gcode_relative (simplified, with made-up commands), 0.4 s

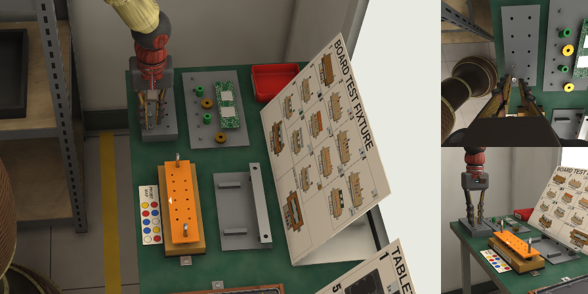R 546 -65 66, -1 0 -100, 86 -51 -1, 19. Camera -51 -949 1386, 41 44 -80, 79 -61 7

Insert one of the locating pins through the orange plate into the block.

G91 G1 X-0.2 Y-0.4 Z-18.8
